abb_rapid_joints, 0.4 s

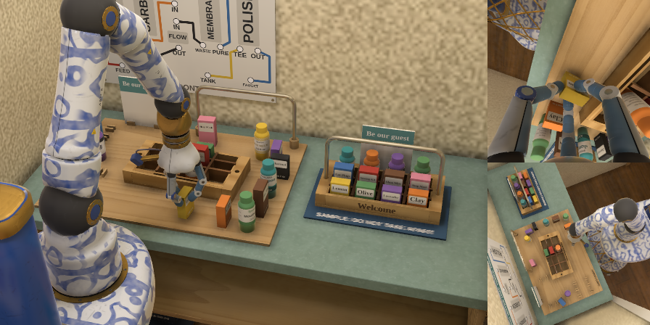R joints 11 17 -4 134 3 29 -12, 369 -84 71, 0 0 -100, 99 -10 0, 20, tips 0 -17 146, 16 9 146, -16 8 147. Torso joints 536. Base. Camera -830 -599 1091, 78 24 -58, 27 -96 -3
MoveAbsJ [11.3,16.7,-4.2,134.4,2.5,28.8,-11.6], vmax, fine, tool0;
g_MoveTo 19.6;
Set_thumb [0.0,-17.1,145.6];
Set_index [16.2,8.5,146.1];
Set_middle [-15.9,8.4,146.5];
Set_torso [536.4];
Set_base [0.0,0.0,0.0];

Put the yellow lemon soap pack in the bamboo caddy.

MoveAbsJ [11.3,8.1,-4.0,128.9,0.9,42.8,-15.2], vmax, fine, tool0;
g_MoveTo 4.7;
Set_thumb [0.0,-1.8,137.9];
Set_index [-6.6,-3.3,132.9];
Set_middle [6.9,-3.4,132.5];
